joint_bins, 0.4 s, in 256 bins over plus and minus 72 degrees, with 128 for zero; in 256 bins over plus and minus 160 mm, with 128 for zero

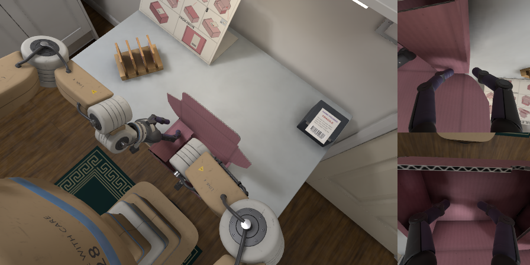R joints 87 -8 -120 78 -57 -10 87, 401 -29 860, 21 5 -98, -2 100 4, 54, tips 0 -35 146, 0 35 147. L joints 69 22 -94 114 -74 -65 81, 425 119 926, 66 -13 -74, 7 99 -11, 36, tips 0 25 146, 0 -28 147. Torso joints 572. Base. Camera 256 -121 1670, 27 20 -94, 67 -74 4

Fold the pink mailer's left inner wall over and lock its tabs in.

128 128 128 128 128 128 128 119 128 128 128 128 128 128 130 110 105 111 124 119 153 88 128 128 128 128 131 128 128 128 128 128
